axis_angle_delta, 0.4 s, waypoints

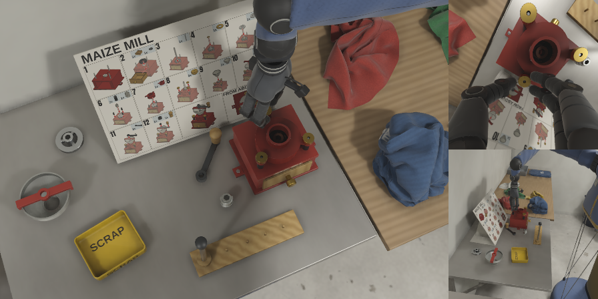R 695 -289 145, 0 0 -100, -38 92 0, 25, tips 0 -25 176, 15 23 178, -15 23 178. Base. Camera 249 66 1213, 35 -19 -92, -50 -86 -1

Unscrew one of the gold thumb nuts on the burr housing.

position: -0.3 -0.1 0.0; rotation: 0.00 0.00 -1.00 46.2; gripper: 2.6; thumb: 0.0 0.1 0.0; index: 0.0 0.0 0.0; middle: 0.0 0.0 0.0
base: 0.0 0.0 0.0
